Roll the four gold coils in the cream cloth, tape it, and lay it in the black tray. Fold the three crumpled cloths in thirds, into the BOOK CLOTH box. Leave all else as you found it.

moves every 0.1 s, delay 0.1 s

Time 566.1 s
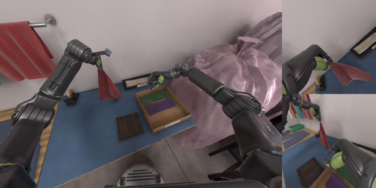C546 R521599360442568456430485570012t515527624i515566626m506544574r490540566l479539559e601574298 L442576378495597523515524404000t514458625i519448626m506455563r490457556l478459551e409577292 E497546

R496505496493501504500 L504482487496513501500
R494505496494502504500 L504483487496513501500
R494504496494502504500 L503485486497513501500
R493504495493502504500 L504486486497513502500
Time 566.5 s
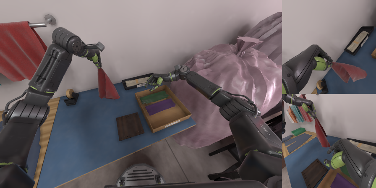C546 R519601358437560451433488573012t515527624i515566626m506544574r490540566l479539559e600577298 L444569373497598518495518402000t513458625i519448626m506455563r490457556l478459551e407572292 E497546

R493504495493502504500 L505487486497513502500
R492504494493502504500e497505500 L505487485497513502500
R492505494494503504500e497506501 L505488485497513502500
R491504495494503505500e497508498 L506488484497513502500
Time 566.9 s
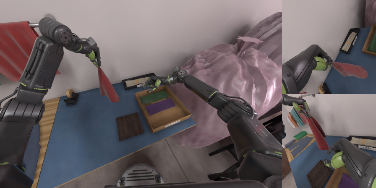C546 R516603356432550447436492576012t515527624i515566626m506544574r490540566l479539559e599580297 L446564367497599514475513404000t513458624i519448626m506455563r490457556l478459551e405569292 E497546

R491504495494502505500 L507488483497513502500
R490505494493502505500 L507489483497513502500
R490505494493503504500 L507491483497513502500
R490504494494503504500 L507492483497513502500
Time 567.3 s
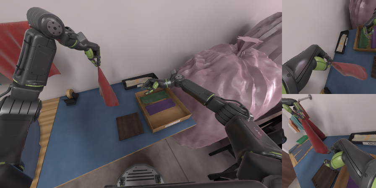C546 R511605355426540446439496579012t515527624i515566626m506544574r490540566l479539559e598584297 L449560360496599511456508410000t512457624i519448626m506455563r490457556l478459551e404566293 E497546

R490503495495502504500 L507492484497511502500i501519492
R491504495495502504500 L507493485497510502500
R492503496496502504500 L506495487498509502500
R494502496497502503500 L505496488499508501500
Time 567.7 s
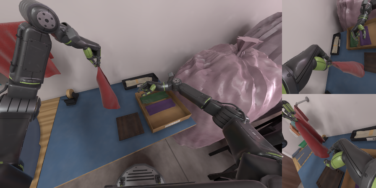C546 R507607353422531445442498582012t515527624i515566626m506544574r490540566l479539559e597587295 L452557354494600507442503419000t510457624i516448626m506455563r490457556l478459551e405564293 E497546

R495501496497502502500 L504497490498506501500e498496499
R496501497 L503498492498505501500e496494498
R497501498499500501500 L502498495e495494497
R498500498499500501500 L501499496500502500500e495495497
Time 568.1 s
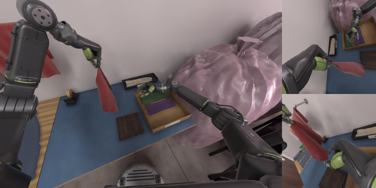C546 R505608352420527446444500583012t515527624i515566626m506544574r490540566l479539559e596590294 L453557350493600506435500424000t510457624i516448626m506455563r490457556l478459551e404562293 E497546

L500498498500501500500
hold
L501499499
hold
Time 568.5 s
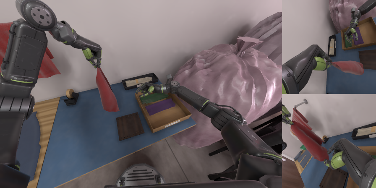C546 R504608352420526446444500583012t515527624i515566626m506544574r490540566l479539559e596590294 L453556350493600506434500425000t510457624i516448626m506455563r490457556l478459551e403561292 E497546

hold
hold
hold
L501499498
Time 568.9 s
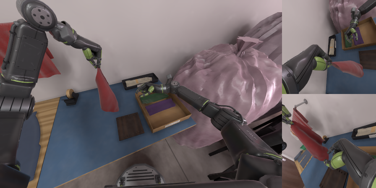C546 R504608352420526446444500583012t515527624i515566626m506544574r490540566l479539559e596590294 L453557350493600506434500425000t510457624i516448626m506455563r490457556l478459551e403561292 E497546

hold
L501499499
hold
hold
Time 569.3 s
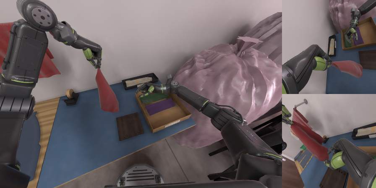C546 R504608352420526446444500583012t515527624i515566626m506544574r490540566l479539559e596590294 L454557350493600506434500425000t510457624i516448626m506455563r490457556l478459551e403561292 E497546

hold
hold
hold
hold
